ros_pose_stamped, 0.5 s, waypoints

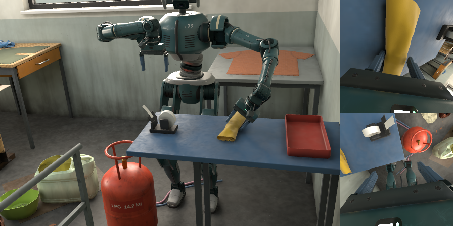R 415 -31 268, 0 0 -100, 0 -100 0, 110. L 481 366 34, -7 -57 -82, -10 -81 57, 62. Base. Camera 1978 623 769, -86 -33 -40, -33 94 -7
right_pose: {position: {x: 0.4150, y: -0.0311, z: 0.2676}, orientation: {x: 1.000, y: 0.000, z: 0.000, w: 0.000}}
right_gripper: {position: 0.1100}
left_pose: {position: {x: 0.4807, y: 0.3664, z: 0.0336}, orientation: {x: 0.952, y: -0.057, z: -0.017, w: 0.301}}
left_gripper: {position: 0.0618}
base: {forward: 0.0000, left: 0.0000, turn_left: 0.000}

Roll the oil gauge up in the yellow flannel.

right_pose: {position: {x: 0.4154, y: -0.0312, z: 0.2673}, orientation: {x: 1.000, y: 0.000, z: 0.000, w: 0.000}}
left_pose: {position: {x: 0.4801, y: 0.3617, z: 0.0263}, orientation: {x: 0.957, y: -0.057, z: -0.018, w: 0.283}}
left_gripper: {position: 0.0342}
